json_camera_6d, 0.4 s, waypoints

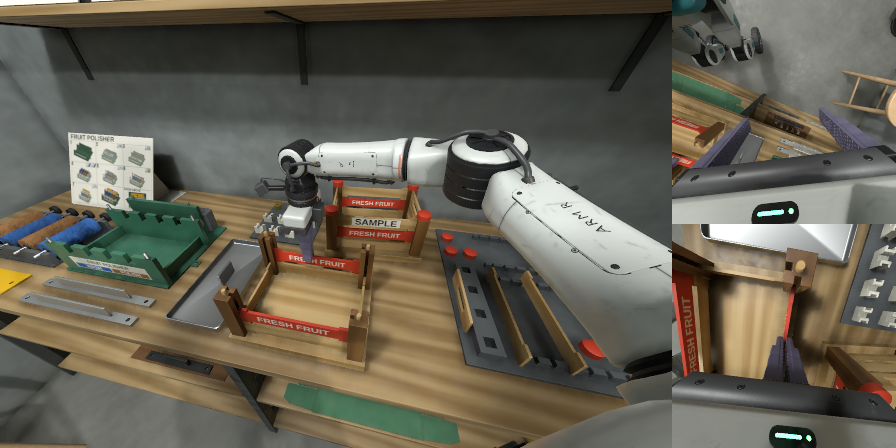R -73 81 586, 0 80 60, 19 -59 78, 5. L -463 136 199, 0 80 60, -94 20 -27, 128. Base. Camera 525, 0 -80 -60
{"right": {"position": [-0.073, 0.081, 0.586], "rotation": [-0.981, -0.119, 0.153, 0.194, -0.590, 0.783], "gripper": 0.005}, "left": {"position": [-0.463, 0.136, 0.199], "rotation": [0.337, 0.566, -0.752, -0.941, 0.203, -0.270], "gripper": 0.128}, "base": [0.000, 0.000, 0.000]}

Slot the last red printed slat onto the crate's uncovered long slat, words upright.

{"right": {"position": [-0.073, 0.083, 0.588], "rotation": [-0.978, -0.124, 0.167, 0.208, -0.593, 0.778], "gripper": 0.019}, "left": {"position": [-0.464, 0.136, 0.198], "rotation": [0.337, 0.566, -0.753, -0.941, 0.203, -0.270], "gripper": 0.128}, "base": [0.000, 0.000, 0.000]}
